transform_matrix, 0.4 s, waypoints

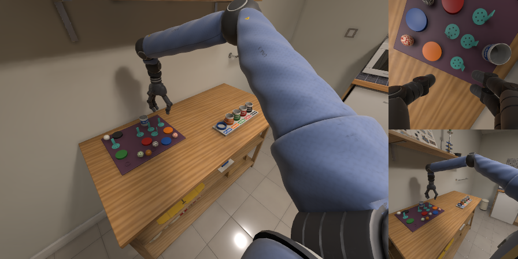R 941 -175 121, -1 -1 -100, 77 63 -1, 69, tips 0 -47 177, 15 45 178, -15 45 178. Base. Head -24 40. Camera 136 -39 626, 70 -31 -64, -41 -91 0
matrix: -0.635 0.773 -0.013 0.941 0.773 0.634 -0.006 -0.175 0.003 -0.014 -1.000 0.121; gripper: 0.069; thumb: 0.000 -0.047 0.177; index: 0.015 0.045 0.178; middle: -0.015 0.045 0.178
base: 0.000 0.000 0.000
head: -0.422 0.695

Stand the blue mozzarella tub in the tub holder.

matrix: -0.709 0.705 0.001 0.989 0.705 0.709 -0.004 -0.066 -0.004 -0.003 -1.000 0.103; gripper: 0.070; thumb: 0.000 -0.048 0.177; index: 0.015 0.046 0.178; middle: -0.015 0.046 0.178
